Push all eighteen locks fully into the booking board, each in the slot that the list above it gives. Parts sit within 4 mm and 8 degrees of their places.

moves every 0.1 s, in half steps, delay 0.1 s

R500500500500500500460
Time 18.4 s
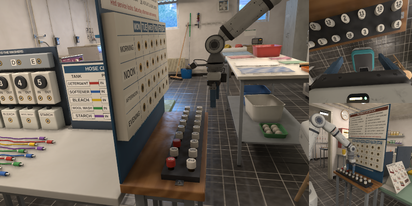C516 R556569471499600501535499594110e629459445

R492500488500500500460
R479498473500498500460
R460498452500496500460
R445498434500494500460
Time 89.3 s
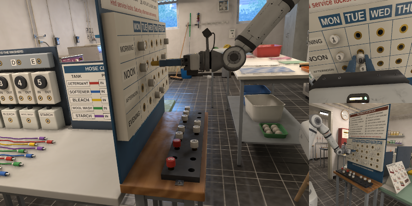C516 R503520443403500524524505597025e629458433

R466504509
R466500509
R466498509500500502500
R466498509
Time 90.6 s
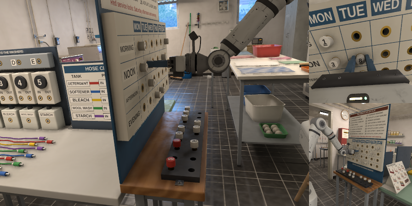C516 R491521446403497523523507597034e619462434

R510500494498498494507
R530500489493492484500
R550504488491490474500
R558506492491488468500
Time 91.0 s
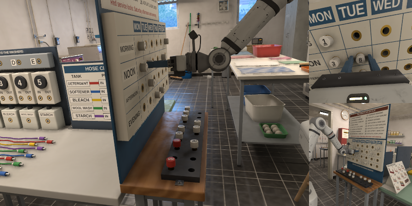C516 R493521445402502521521508597044e623461434

R554520496491488464500
R552532500490490462500
R552542504490494460500
R550548506492496460500
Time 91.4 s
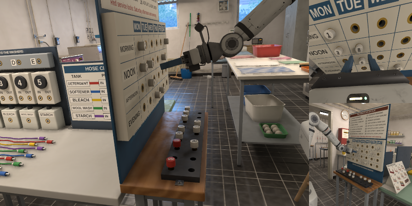C516 R504525444404526513516510598044e637456435

R548554510492496460500
R547560512492496460500
R543562512492498460500
R541564512494500460500
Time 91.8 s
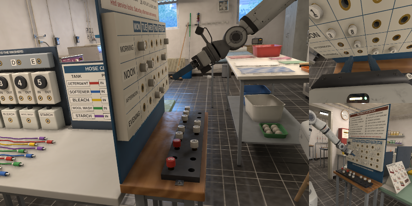C516 R514536446415552508516511598044e642455436

R539564514494500460500
R537564514494500460500
R535566515494500460500
R533566513494502460500
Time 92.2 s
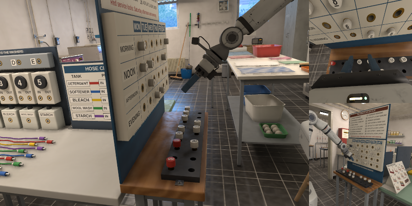C516 R522549448433574505519510598044e640455437

R528564511496502460500
R526562511496500460500
R522562511496500460500
R520560509496500460500
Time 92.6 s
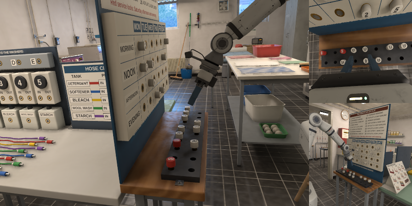C516 R528562451456590503522508597044e631458439

R516558507496500460500
R514556505496500460500
R510550506498500464500
R506542502501500470500
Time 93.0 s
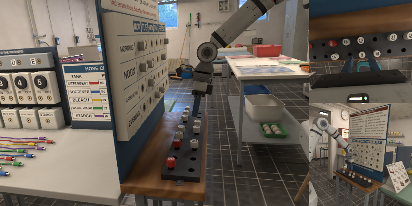C516 R532574453483598500524504597044e617463441

R504528500501500478500
R502516500499500486500
R500506500
R500502500
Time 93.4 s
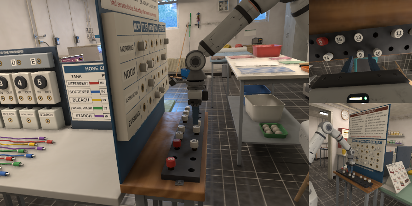C516 R533581453499600500524500597044e608468442

hold
hold
R500522500
R500544500500500500493
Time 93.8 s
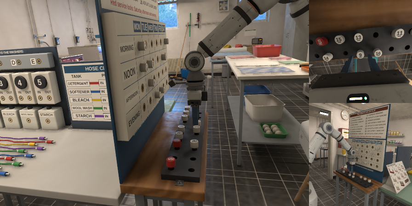C516 R533581453500600500524500597044e608469442

R500550500
R500536500
hold
R502506500
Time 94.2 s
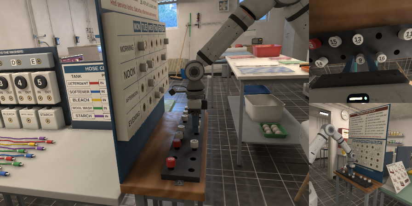C516 R533590453500600500524500597037e603471443

hold
R500500500500500500463
hold
hold
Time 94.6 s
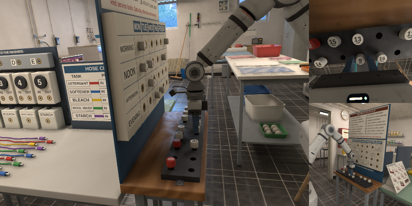C516 R533590453500600500524500597037e603472443

hold
hold
hold
R500484500
R500456500
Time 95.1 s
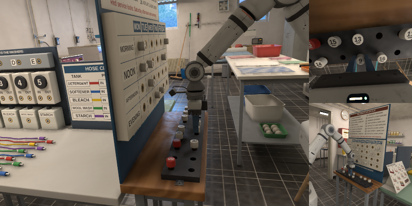C516 R533590453500600500524500597025e603472443

R502436500502500508500
R504432502505498522500
R506436506507498534500
R504434510508500538500
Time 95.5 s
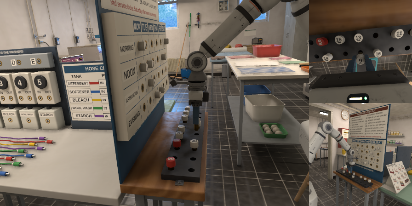C516 R533580453493600501524500597025e611466442

R501432514508502540500
R499428516508502540500
R497426520508502538500
R493424522508504538500
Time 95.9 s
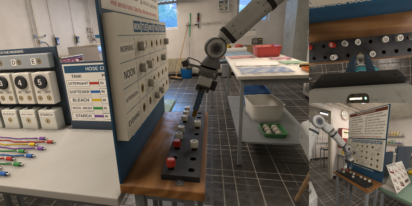C516 R533566455466594507524501597025e629459440

R489424524508504538500
R489422524508504540500
R487420527508504540500
R485420529510504538500
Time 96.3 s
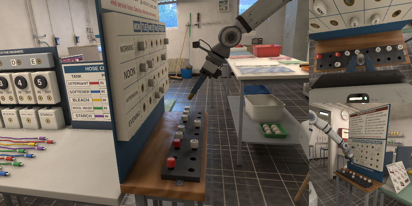C516 R532550460443581513526503597025e643455438

R481420531510504538500
R479418531510502538500
R477418533510502538500
R475418535510504540500
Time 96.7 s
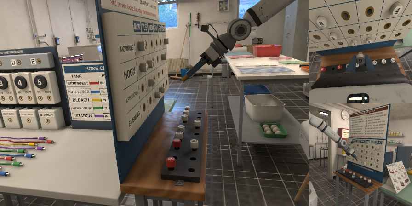C516 R528534466424562519527504596025e653454436

R472422537510504540500
R470422537510504540500
R467426535510502538500
R465432535510500538500
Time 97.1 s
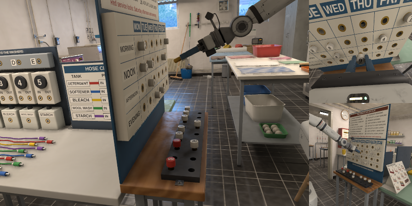C516 R523518473411538524528505596025e655453436

R465444533510500538500
R465458527509500534500
R471472521507500528500
R477484513507498522500
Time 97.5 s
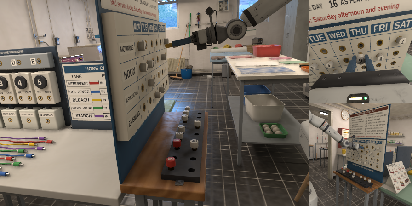C516 R516506479404513525526505596025e649454438

R484492509505498516500
R488498504502498508500
R494500502500498504500
R498500500500500502500
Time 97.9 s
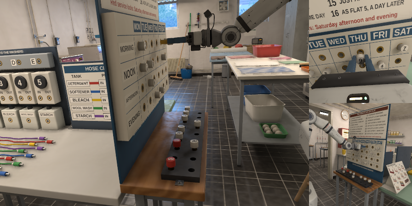C516 R512504482403501524524505597025e644455441

hold
hold
hold
R492500502498498502500
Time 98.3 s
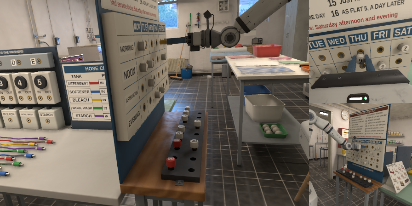C516 R512504482403500524524505597025e643455441

R480502505496496504500
R470502509
R466500509
R466498509
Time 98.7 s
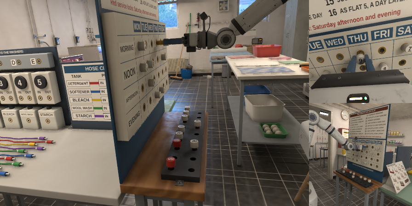C516 R507504483403499523522507597025e639456442

R466500509
R472500509
R482500505
hold
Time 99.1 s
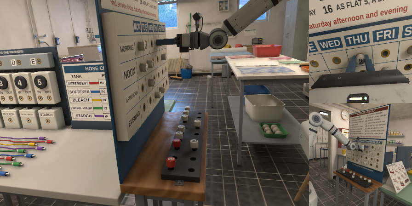C516 R501504484403499522522507597025e634457444

R496500502
hold
hold
R496500502500502502512
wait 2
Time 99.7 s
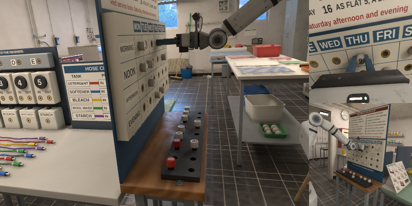C516 R501504484403499523522507597025e633458444

R496500502500500500500
hold
hold
R514502497500502492507
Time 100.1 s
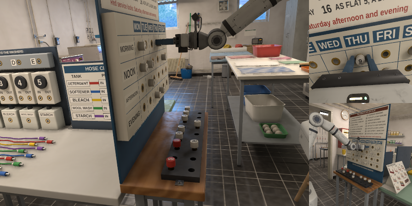C516 R500504485403498523523507597037e633458445

R538502490501504482500
R554504488503506472500
R554512492502506464500
R546530500500506460500
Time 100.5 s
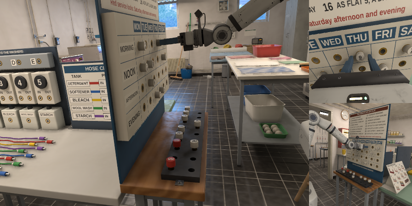C516 R507505483404509525526504597044e640456442

R540544508498506460500
R537556514496506460500
R531564519496506460500
R529570521494504460500
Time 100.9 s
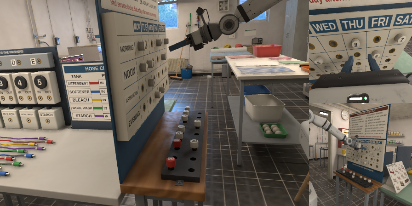C516 R515513485411535529530497595044e647454439

R527574521492504460500
R525576523492504462500
R523578525492504462500
R521582525490504460500
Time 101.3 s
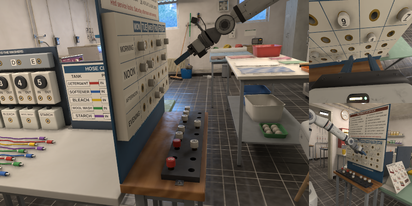C516 R521528489425559530532493595044e644455441

R521582525490502460500
R519582523488502462500
R517580523488502462500
R515580523486502463500
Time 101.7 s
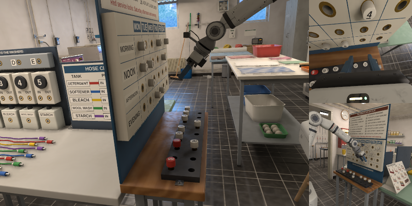C516 R525545494444579526531491595044e634457446

R513580523486500463500
R513580519484498463500
R511578518485498465500
R509576516485498465500
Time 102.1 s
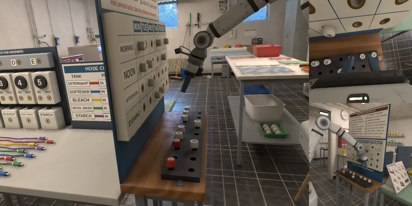C516 R528561499467593518529492595044e621463453

R507572514483498465500
R504564510483496469500
R504550508485496475500
R502532504489496482500
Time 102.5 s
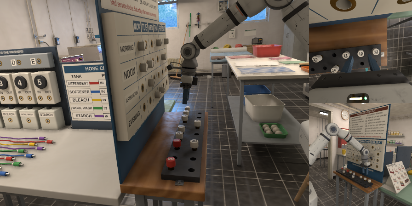C516 R529576502490599506526497597044e607473462

R502518500494498488500
R500508500
R500504500
R500500500
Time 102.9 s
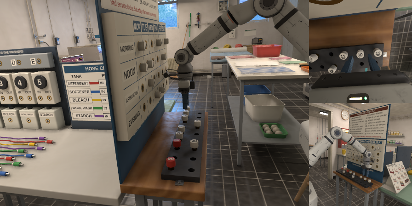C516 R529581502500600500524500597044e602478465

hold
hold
R500522500
R500544500500500500493
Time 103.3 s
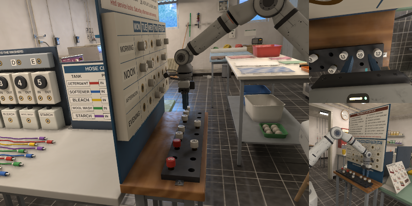C516 R529581502500600500524500597044e602478465

R498548500
R500534500
R500516498
hold
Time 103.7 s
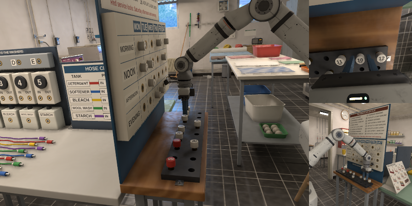C516 R529590502500600500524500597037e599481466

R500500500
R502500500500500500463
hold
hold
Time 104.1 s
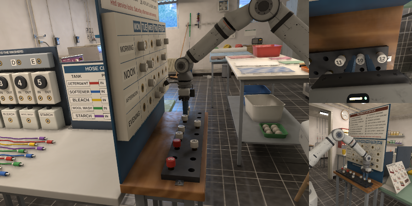C516 R529590502500600500524500597026e599481466

hold
R500494500
R500470500
R500444500502500502500
R504434496509502514500
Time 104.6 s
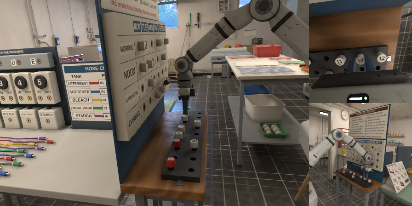C516 R529588502500600500524500597025e600480466

R506438492515504525500
R505440488517504533500
R503438484517504535500
R501438482517502535500
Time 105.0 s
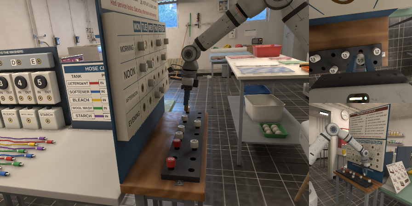C516 R530575500485598509526495596025e610470460

R499434480515500535500
R497434478516500537500
R495434478514500537500
R491434476514500537500
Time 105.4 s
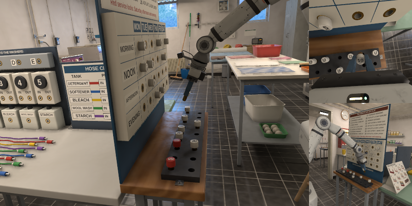C516 R530562496461590520529491595025e625461451

R489432476512500538500
R489434474512498538500
R487434477512498540500
R485434477510498540500
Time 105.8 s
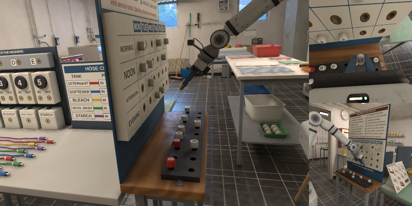C516 R528549491439574527531491595025e637457445

R481436475508496540500
R481438475508496538500
R479442477508496538500
R475444479506496540500
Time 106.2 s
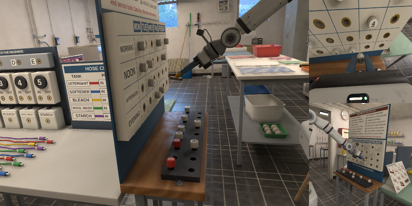C516 R524536486420553530531493595025e644455441

R473448481506494540500
R471454485504494540500
R471460487502494540500
R470470491502494536500
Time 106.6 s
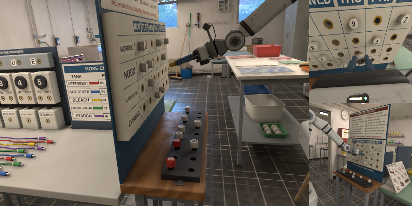C516 R519525482408528528529498596025e644455440

R472480495501496532500
R478490501501498526500
R484496503499498520500
R490498502499498512500
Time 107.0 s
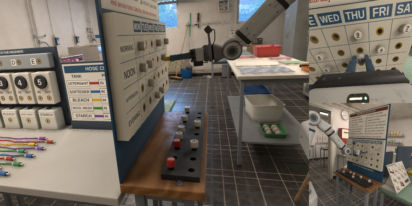C516 R513520481403506525526503597025e637456443

R494500500500498506500
hold
R500500500500500502500
hold
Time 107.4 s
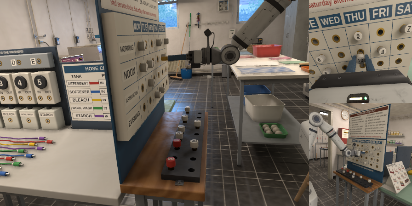C516 R512520481403500524524505597025e633457444

hold
R490500504498498502500
R478500507496496504500
R468502509
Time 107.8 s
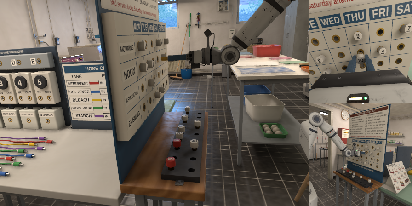C516 R511520482403499524524506597025e633458445

R466502507
R466500507
R466500509
R474500509
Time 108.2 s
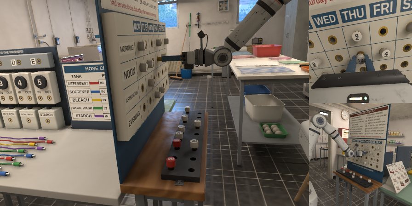C516 R505521483403498522522507597025e627460447

R482498505
hold
hold
R496498502500500500512
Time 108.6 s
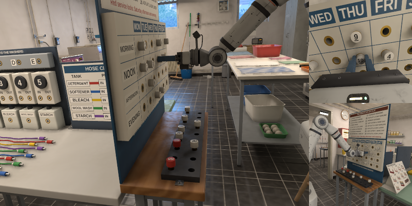C516 R501521484402499522522507597025e624461448

hold
hold
hold
R504500498500502500507
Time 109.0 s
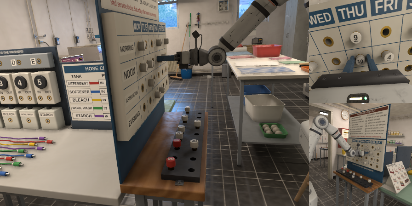C516 R500521485402499522522507597037e624461448

R524500495499504488500
R544502490499504476500
R554502488501504468500
R548514490498504462500
